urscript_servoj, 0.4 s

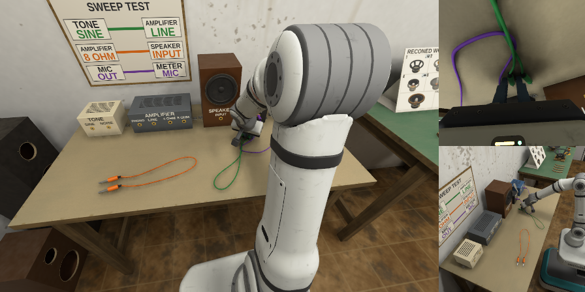R joints 8 11 122 -43 24 67, 557 -129 838, 42 -34 -84, 62 78 0, 17. Torso joints 294. Base. Camera 4 131 1331, 71 -17 -68, -23 -97 0
servoj([0.1335, 0.1836, 2.1378, -0.7442, 0.4209, 1.1644])
rq_move(217)
set_torso([0.294])
set_base([0.000, 0.000, 0.0000])

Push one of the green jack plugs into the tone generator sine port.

servoj([0.1356, 0.1827, 2.1397, -0.7417, 0.4154, 1.1547])
rq_move(255)
set_base([0.000, 0.000, -0.0001])
